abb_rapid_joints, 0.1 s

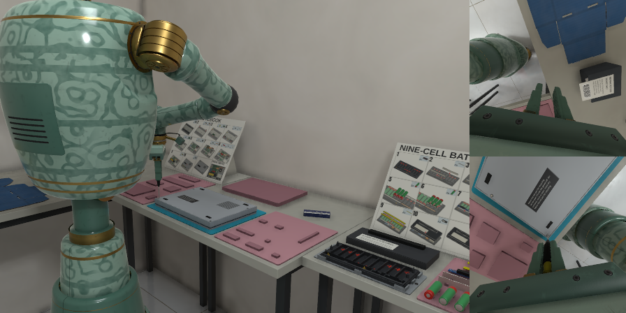R joints 66 10 -102 94 89 -91 -3, 337 11 114, 0 0 -100, -86 -51 0, 12. L joints 42 90 -71 131 90 -79 18, 264 387 199, 1 0 -100, 76 64 1, 22. Torso joints 467. Base. Camera -785 -831 506, 88 42 -22, 43 -90 1
T_ROB_R: MoveAbsJ [65.9,9.5,-102.2,93.6,89.1,-91.5,-3.1], vmax, fine, tool0;
T_ROB_R: g_MoveTo 12.1;
T_ROB_L: MoveAbsJ [41.9,89.6,-71.2,130.7,89.7,-78.6,18.2], vmax, fine, tool0;
T_ROB_L: g_MoveTo 22.2;
Set_torso [467.4];
Set_base [0.0,0.0,0.0];

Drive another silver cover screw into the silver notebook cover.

T_ROB_R: MoveAbsJ [66.1,9.6,-102.2,94.1,89.1,-91.6,-2.7], vmax, fine, tool0;
T_ROB_R: g_MoveTo 0.4;
Set_base [-0.1,0.1,0.0];
